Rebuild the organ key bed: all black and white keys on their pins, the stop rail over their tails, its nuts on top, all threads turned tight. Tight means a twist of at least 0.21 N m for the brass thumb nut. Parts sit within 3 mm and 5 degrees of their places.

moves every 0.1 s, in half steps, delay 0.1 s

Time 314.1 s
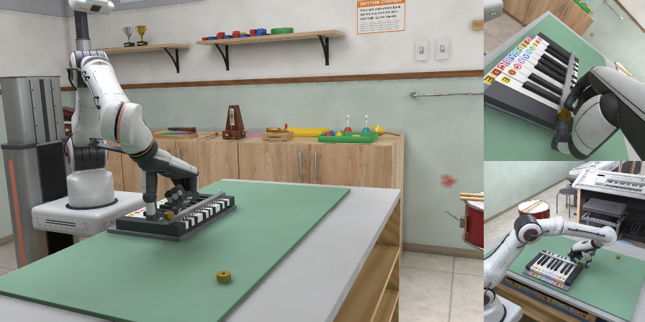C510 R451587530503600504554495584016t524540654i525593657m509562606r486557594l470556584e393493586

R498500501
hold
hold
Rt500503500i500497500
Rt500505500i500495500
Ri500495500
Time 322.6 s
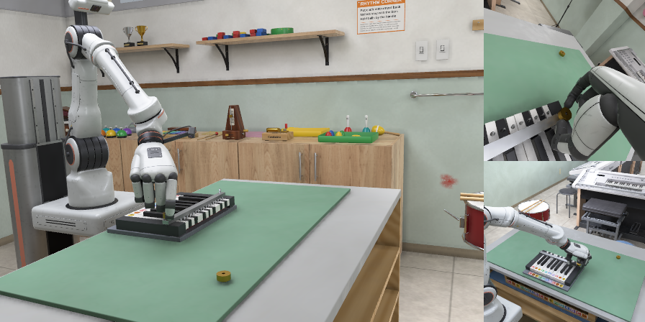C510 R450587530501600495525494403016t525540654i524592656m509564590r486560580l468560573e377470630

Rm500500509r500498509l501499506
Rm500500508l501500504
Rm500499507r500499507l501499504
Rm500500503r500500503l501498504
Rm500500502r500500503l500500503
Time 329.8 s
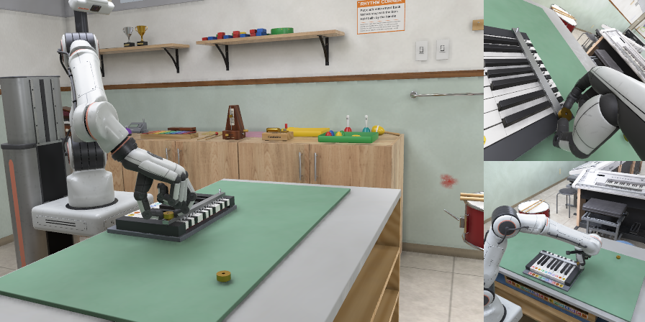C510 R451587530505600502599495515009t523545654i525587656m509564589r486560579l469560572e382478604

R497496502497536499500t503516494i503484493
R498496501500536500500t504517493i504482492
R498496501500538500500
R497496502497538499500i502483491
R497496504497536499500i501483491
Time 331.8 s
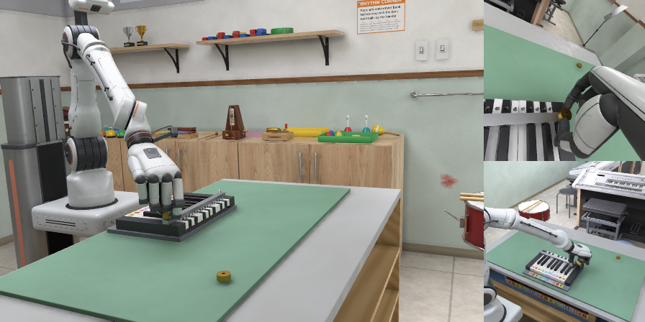C510 R450587530503600497553496415008t522546654i525586657m509564589r486561580l469560572e376470630

R497496502498510501500
R497496502500510500500
R497496502501508502500
R497496502499508503500
R497496502498510501500
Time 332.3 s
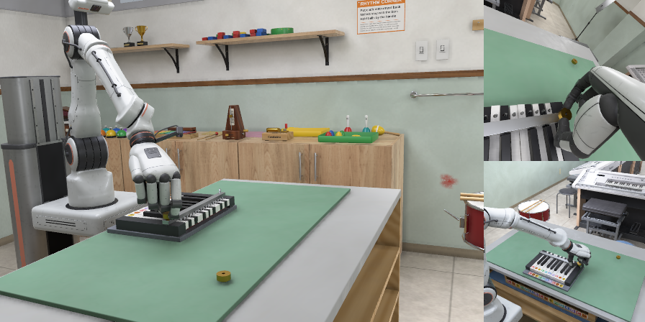C510 R450587530503600496545496411008t522546654i525586657m509564589r486561580l469560572e376470630

R497496502500510500500
R497496502500512500500
R497496502498512501500
R498498501500496500500
hold
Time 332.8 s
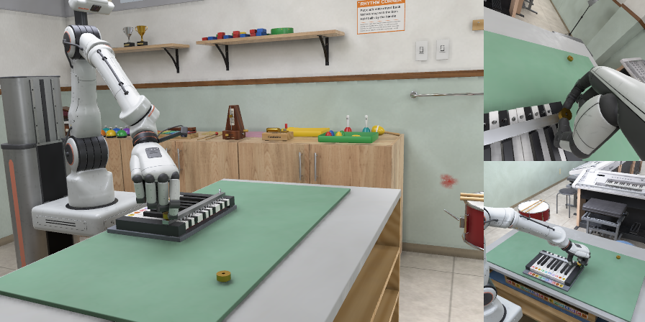C510 R450587530502600496537495407008t522546654i525586657m509564589r486561580l469560572e376470630

hold
hold
hold
R499498503500514500500
R499498503500524500500
R498498501500528500500t508517493i503484492
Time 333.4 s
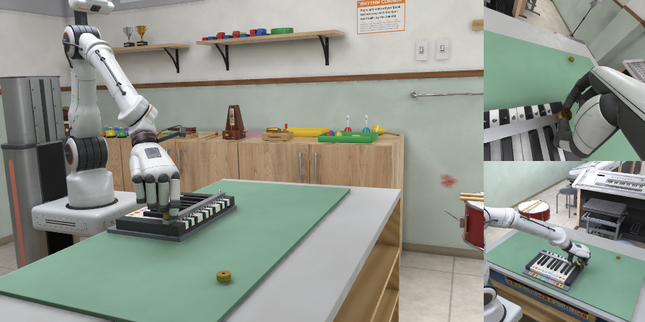C510 R450587530503600496538495408008t522546654i525586657m509564589r486561580l469560572e376470630

R498498501499526503500
R498498501499518503500
hold
hold
Rt506513495i501487494
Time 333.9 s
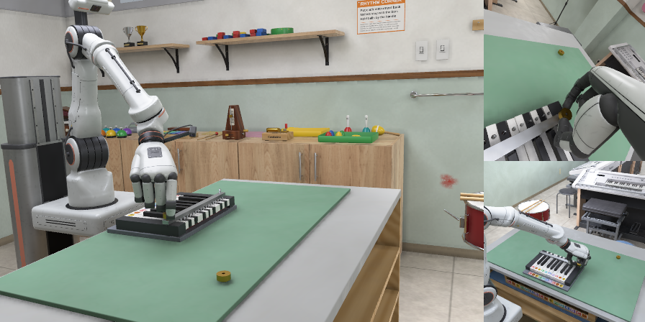C510 R450587530502600496522496403008t522546654i526586657m509564589r486561580l469560572e378470630

Rt502504498i500495498
Rt500499500i500501500
hold
Rt501499500i500502500
Rt501498500i500502500
Rt501494501i500506499m500499503r500499502l500499502
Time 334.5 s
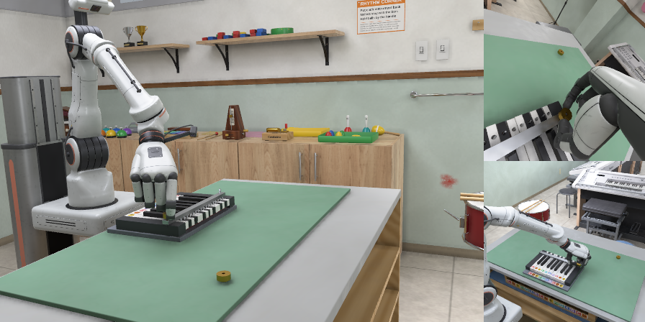C510 R450587530501600496522496402012t521544654i526589657m509564589r486561580l469560572e378470629

Rt501490501i498510499m500499508r500500505l499500504
Rt501493500i498508499m500499508r500498505l500498505
Rt501497500i498503500m500500509r500498509l502497508
R498498501m500500508l501498505
R498490501m500499507r500499507
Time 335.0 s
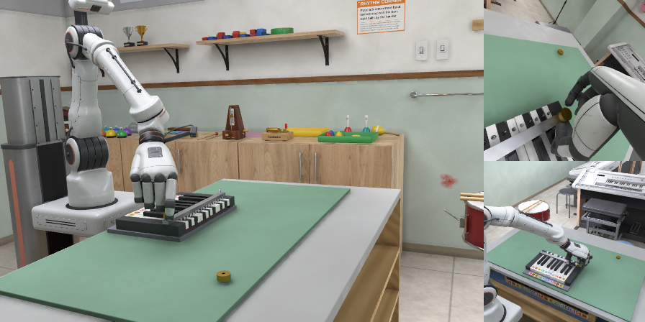C510 R450587530501600496521496402025t523535654i524598656m509563597r486559586l469558578e378471629

R498482501m500499505r500500503l500500502
R500472500r500500503
R501468502r500499502
R499478503l501499502
R498492501
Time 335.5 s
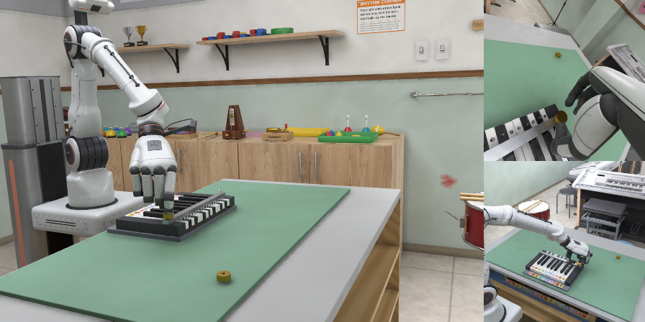C510 R450582530501600496521495402023t523535655i524597656m509562605r486558593l469557583e376470632

hold
hold
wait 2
R500500500
hold
hold
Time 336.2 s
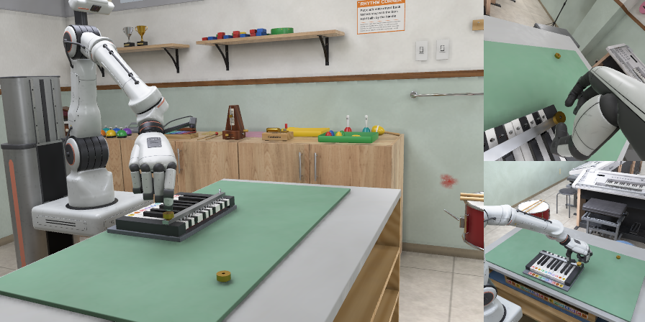C510 R450581530501600496521496402023t523535655i524597656m509562605r486557594l470556584e376470632

hold
R502484492500498500500
R510472481500496500500
R521478456500490500500
R533492431502484499500
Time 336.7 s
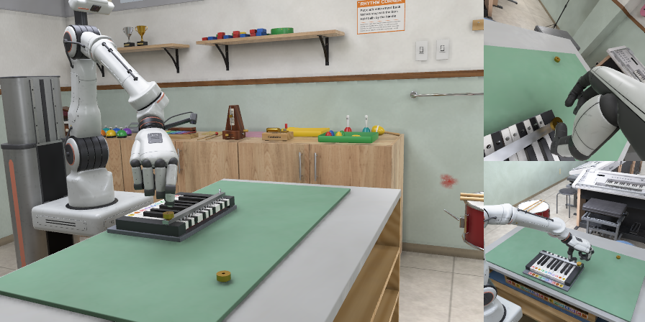C510 R452578527501600496524496403023t523535655i524597656m509562605r486557594l470556584e376470631

R543502412502480499500
R548506405500478500500
R548508402500476500500
R546508401500476500500
R546508401499478498500
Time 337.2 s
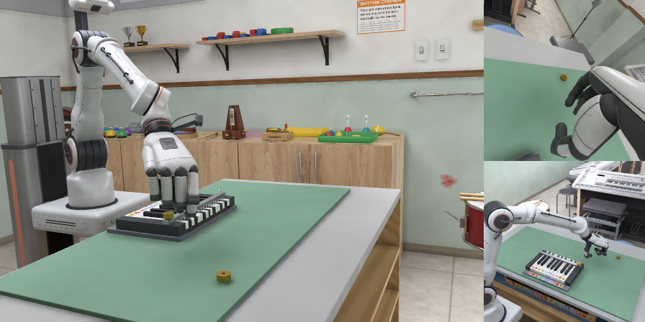C510 R464579503500600499543499410023t523535655i524597656m509562605r486557594l470556584e388476612

R548508402499478498500
R548506402497478499500
R547506403497478499500
R542504415498480497500
R537502427498482497500
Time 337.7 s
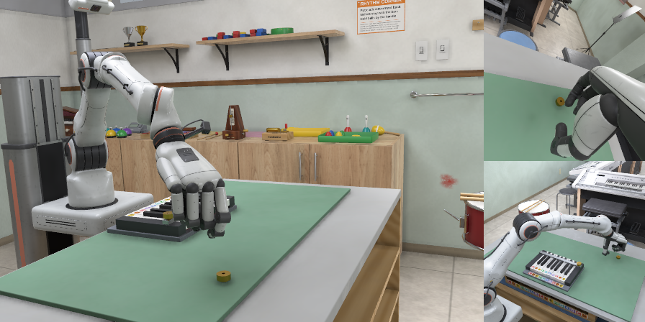C510 R477582477499600500561501421023t523535655i524597656m509562605r486557594l470556584e400493588

R531500437496486497500
R525500447499488498500
R519498464499492498500
hold
hold
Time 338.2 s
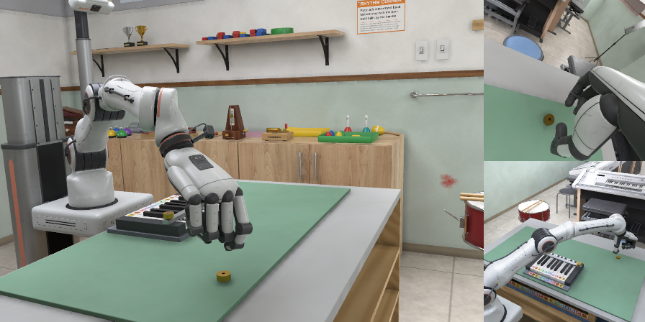C510 R484582463499600501570501428023t523535655i524597656m509562605r486557594l470556584e406515573

hold
hold
hold
hold
R500496504
hold
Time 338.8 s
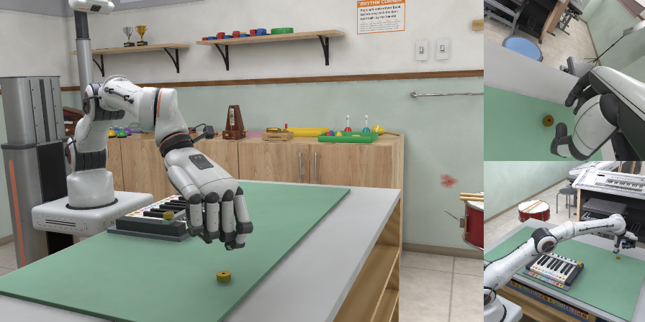C510 R484582463500600500569500428023t523535655i524597656m509562605r486557594l470556584e406515573

hold
hold
R502524503
R505552504
R505570504
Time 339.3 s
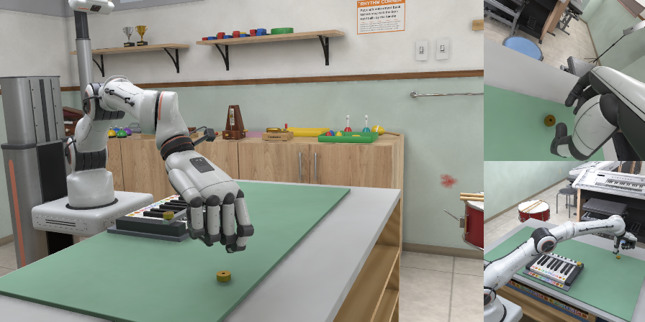C510 R485586463500600500569500428023t523535655i524597656m509562605r486557594l470556584e406515573

R505568504
R502552503499500498500
R499532503
hold
R499502503
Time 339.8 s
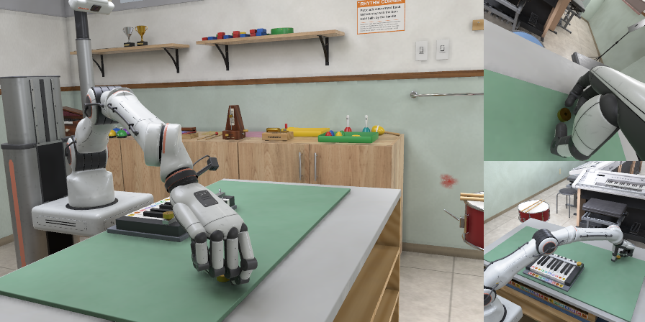C510 R486600463500600500569500428023t523535655i524597656m509562605r486557594l470556584e407517572

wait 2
Rt500503500i500498500
Rt501505500i501495500
Rt501505500
Ri501495500
Rt500502500i500496501
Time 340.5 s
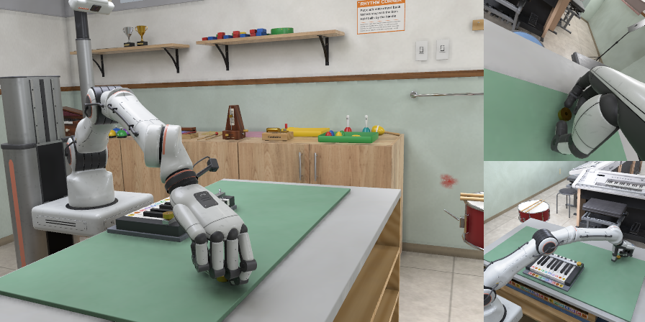C510 R486600463500600500569500428016t524540655i525593656m509562605r486557594l470556584e407517572

Ri500496501
Rt500502500i500495500
Rt500503500i500494500
Rt500504500i501494500
Rt500500499i500499499
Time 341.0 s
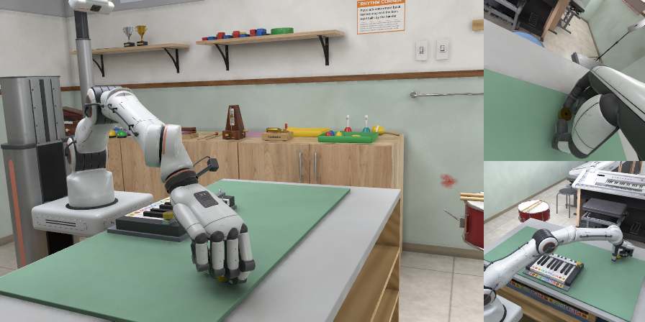C510 R486600463500600500569500428011t524542655i525588657m509562605r486557594l470556584e407517572

Rt501504497i501496497m500500497r500501497l500500498
Rt501507497i501493496m500499495r500500496l501501496
Rt501508497i501492497r500500496
Rt501508497i501492497m500500495r500500496l501501496
Rt501509497i501492497m500500495r500500496l501501497
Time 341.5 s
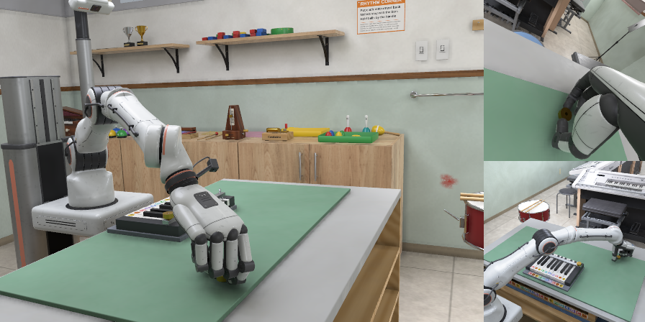C510 R486600463500600500569500428009t524544654i525586656m509561600r486557590l470556581e407517572

Rr500500496l501501497
Rt501508498m500500496r500501496l500501497
R499494503m500500496r500501496l500501497
R498482505
R496470514m500501496r499501496l500501497
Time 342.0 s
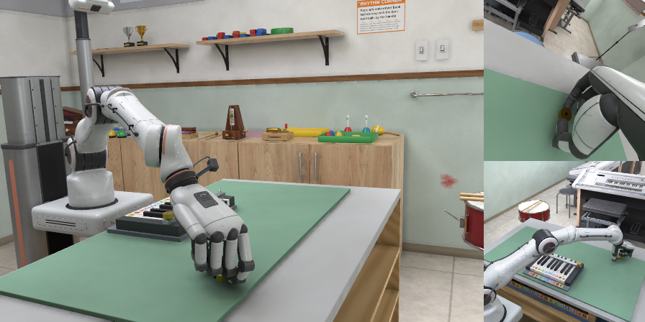C510 R486600464500600500569500428009t524544654i525586656m509561593r486558584l470558575e407517572

R496464539500498500500
R495464569500496500500
R495468599498492501500m500502498r500502498l500500499
R494474613501490502500
R495482622501490502500
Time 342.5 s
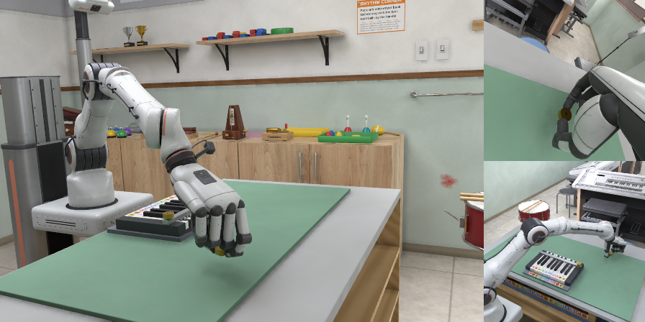C510 R485591480501600499572499431010t524544654i525586656m509563589r486559580l469559573e404501582

R496484624501490502500
R496484624503490501500
R494484625504490503500
R495486622504490503500
R495486622503488501500
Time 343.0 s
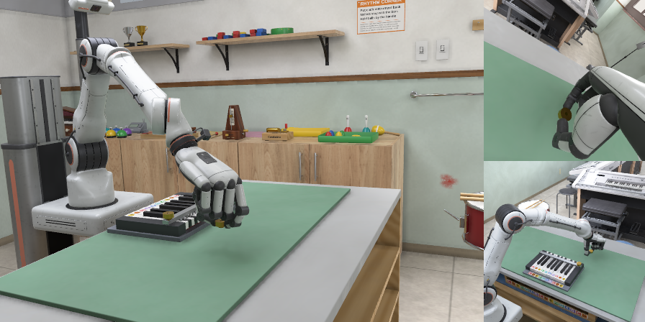C510 R483588513500600498578499437010t524544654i525586656m509564589r486560580l469559572e396483603

R495488622503488501500
R495488622504490503500
R495488622504490503500
R495488622504490500500
R496490624504488500500
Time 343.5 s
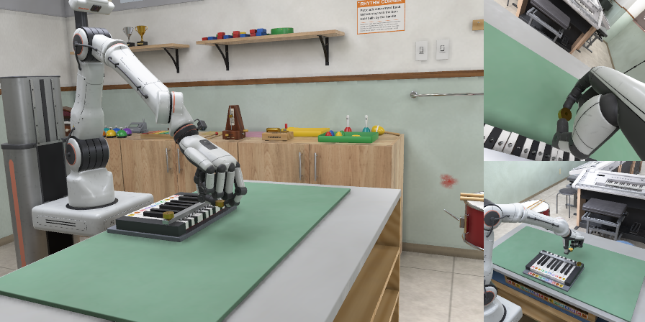C510 R482585546500600498583499445010t524544654i525586656m509564589r486560580l469559572e386473622

R496490621504488503500
R496490621504490503500
R496490621503490501500
R497492605503490501500
R497494584503492501500
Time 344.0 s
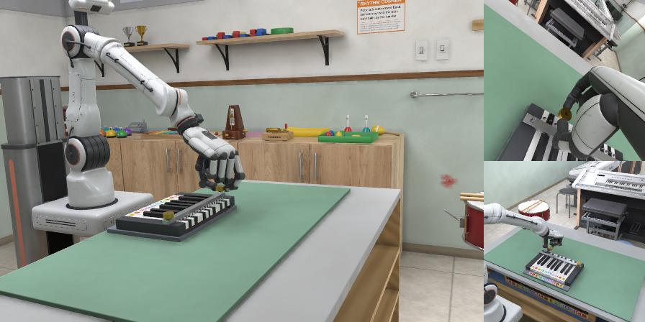C510 R481582578500600498588499453010t524544654i525586656m509564589r486560580l469559572e373469637

R498500558
R500504537503496501500
hold
R500498504
R500498500
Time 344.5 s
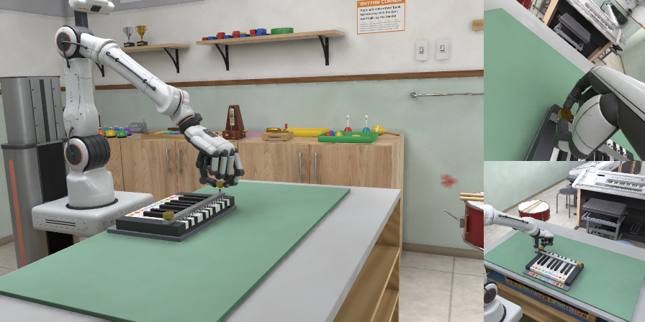C510 R480583590500600499590500456010t524544654i525586656m509564589r486560580l469559572e367469641

hold
hold
hold
Rt502509497r499501499
R499498498
hold
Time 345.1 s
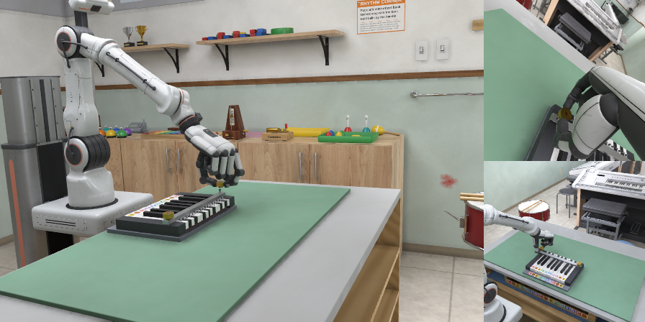C510 R480583590500600499590500456010t524544654i525586656m509564589r486560580l469559572e367469641

R499500498
hold
hold
R498500501502500499500
R495502503
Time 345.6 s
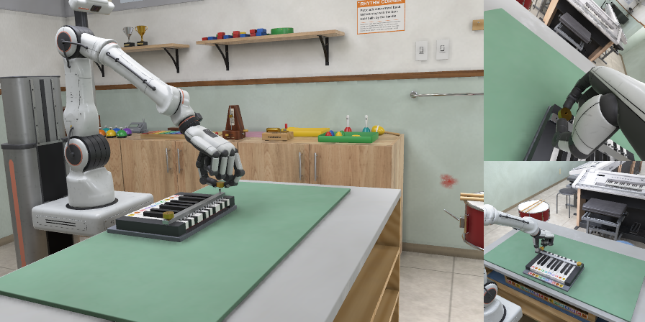C510 R480583589500600499590500456010t525544654i525586656m509564589r485561579l469559572e367469641

R492502502
R494502501
R497504499
R501506497501498502500
R501508497
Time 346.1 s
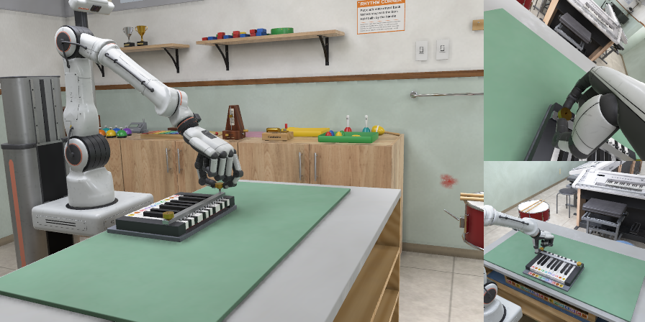C510 R479584590500600500590500456010t525544654i525586656m509564589r485561579l469559572e367469641

R499508498
R498508501
R498510501
R498508501
hold
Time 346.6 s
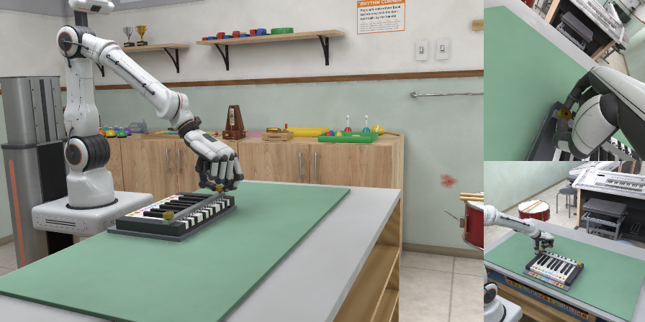C510 R479586590499600501590501457010t525544654i525586656m509564589r485561579l469559572e369469640

hold
R499500498
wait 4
Rt501506498i501495498
Rt500501500i500499500
Rt500499500i500501500
Rt500499500i500501500
Rt500498500i500502500
Rt500498500i500502500
Rt500497500i500503500
R498498501
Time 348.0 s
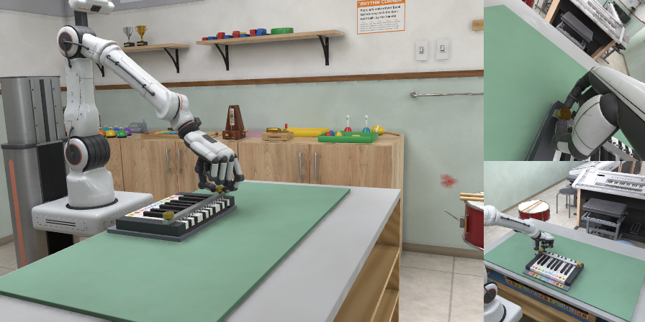C510 R479587590499600501590501457014t525541654i525589656m509564589r485561579l469559572e369469640

Rt499500500i499503500m500499505r500498503l500499502
Rm500499508r500497509l500499505
R500500500499500498500m500499508r501499507l501496506
R497500502496502493500m499500509r501499504l501498507
R495498503496502489500m499500508r500500503l501500504
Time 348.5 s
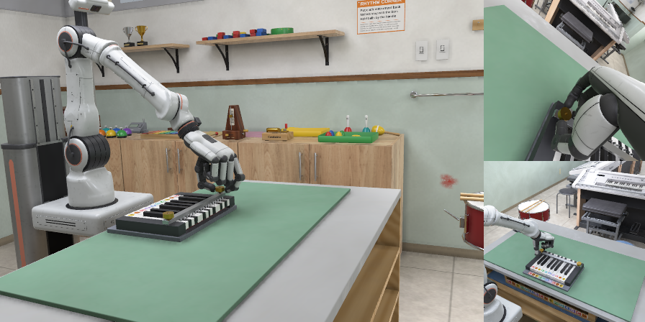C510 R479587590500600500590500457016t524540654i524592656m509563596r486558586l468557577e369469640

Rm500499507l501501504
R498498501m500500503r500500503
Rm500500502r500500503l500500502
Rm500500501r500500503l500499502
R502500503r500500503
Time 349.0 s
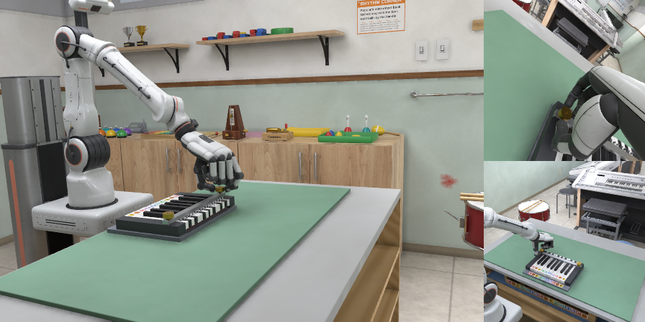C510 R479587590505600498590495457016t524540654i524593656m509562604r486558590l469557583e366469641

R508498518498498501500r500499502l501499501
R508498530
R490498531
R476500518
R485498497
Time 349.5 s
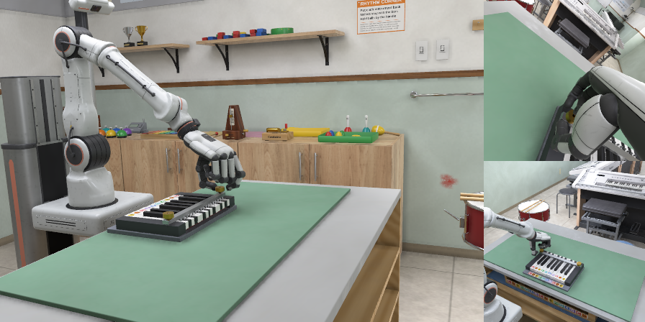C510 R479587595504600497590495457016t524540654i524593656m509562605r486557593l470555584e364469642

R496500480500500500500
R498500471
R490500469
R481500474
R477500479i500496499
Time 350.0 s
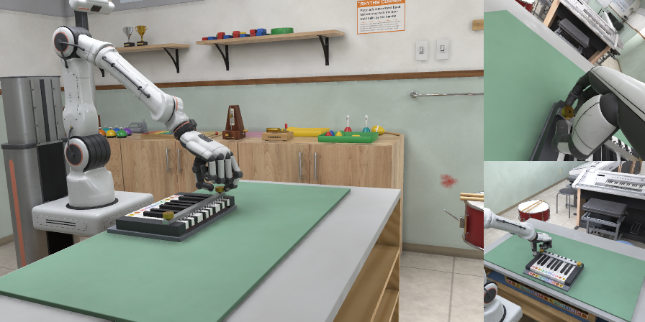C510 R478586591504600497590495458017t524540654i524596657m509562605r486557593l470555584e364469642

R474500482i501494499
R485500481
R524500477i501494498
R550500479i500496498
R536500498i500501500
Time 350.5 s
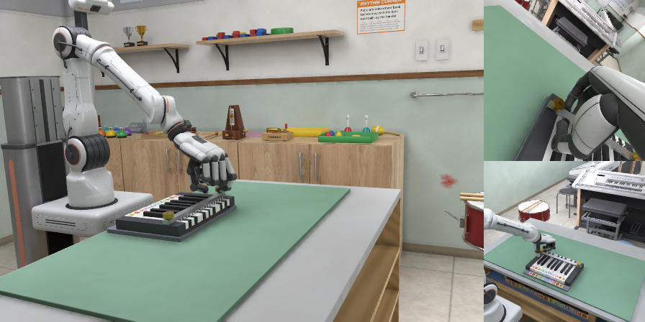C510 R476586586505600498590495457015t524540654i525591656m509562605r486557593l470555584e366469642

R508498518
R499496528
R506496527t503502500
R513498523
R519500522t503503499
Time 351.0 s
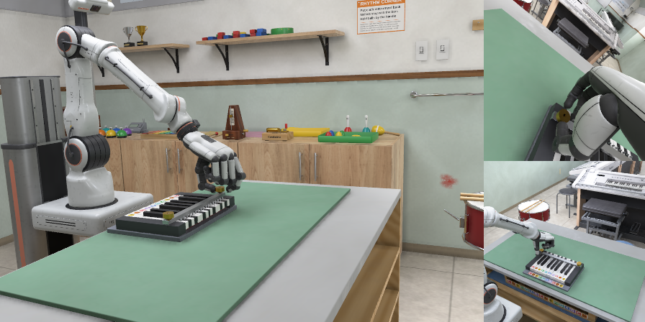C510 R481586589505600497590495457018t522538655i525592656m509562605r486557593l470555584e368469641

R523500517t503504499
R512498518t502504499
R471498523
R444498519t499500500
R461498499t498499500
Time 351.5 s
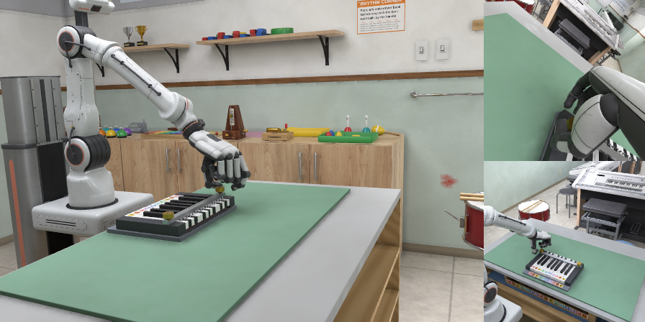C510 R482587595504600497590495457014t526542654i525592656m509562605r486557593l470555584e367469641

R491500480
R498500471t499499500i499500500
R491500471
R481500474
R476500477i500496499
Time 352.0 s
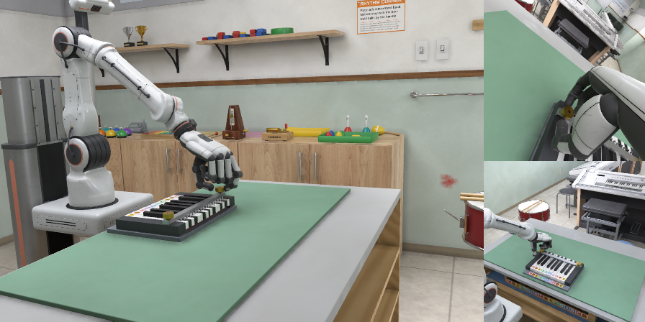C510 R478586592505600497590495458017t524541654i524596657m509562605r486557593l470555584e364469643

R474500482i500495498
R486500483i501494498
R524502477i501494498
R552500478i500495498
R536500498i500499500
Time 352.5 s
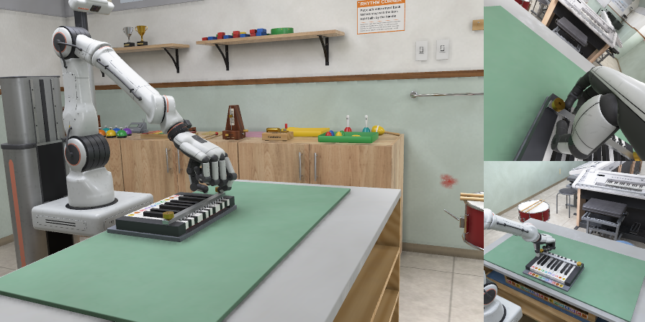C510 R476586586505600498590495457016t524540654i524592656m509562605r486557593l470555584e366469642

R508498518i500502500
R499496528i500502501
R506498527
R513500523t503503500
R519500522
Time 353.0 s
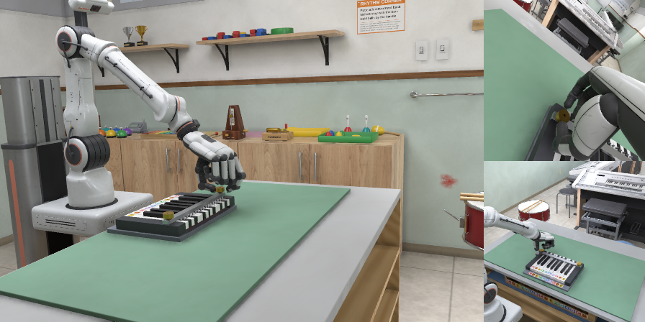C510 R481586589505600497590495457018t522538655i525593656m509562605r486557593l470555584e368469641

R523498517t503504499
R517498514t502504499
R490498510t501503499
R469498501t499500500
R469498485t499499500
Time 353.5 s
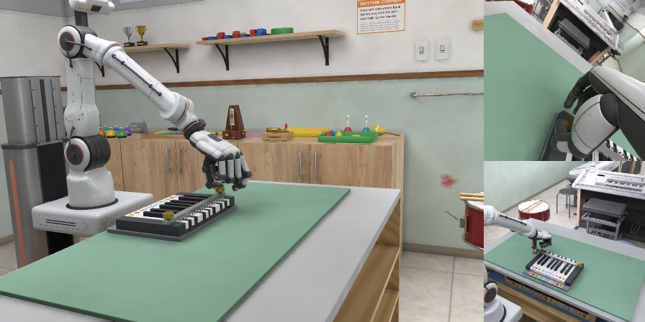C510 R484587594504600497590495457014t526542654i525593656m509562605r486557593l470555584e368469640

R479500475
R490500483t499499500
hold
hold
R506500515
